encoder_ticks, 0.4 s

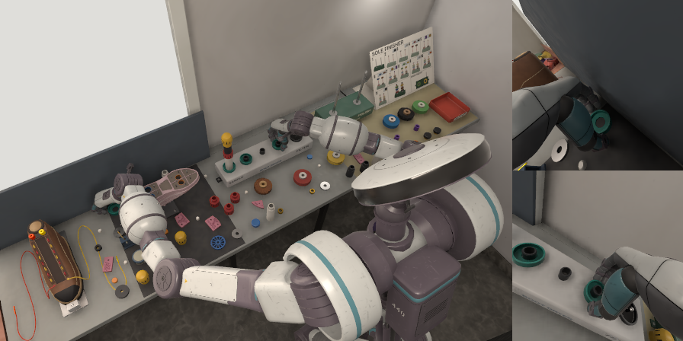R joints 60 38 -53 93 28 -67 47, 787 -184 76, 0 1 -100, 100 0 0, 49, tips 21 23 153, 33 92 155, 9 91 154. L joints 62 35 -33 54 11 -70 81, 870 576 24, 12 -4 -99, -35 -94 0, 65, tips 21 -16 153, 33 -101 155, 9 -101 155. Torso joints 512. Base. Camera -110 476 1403, 50 -30 -81, -51 -86 1
2729,2476,1448,3111,2367,1287,2579,49,21,23,153,33,92,155,9,91,154,2750,2442,1676,2660,2174,1256,2970,65,21,-16,153,33,-101,155,9,-101,155,512,0,0,2048

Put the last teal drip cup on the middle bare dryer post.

2729,2475,1447,3109,2368,1287,2578,34,22,46,148,33,80,152,9,80,151,2752,2441,1676,2655,2173,1258,2969,54,21,-21,153,33,-95,155,9,-95,155,511,0,0,2048
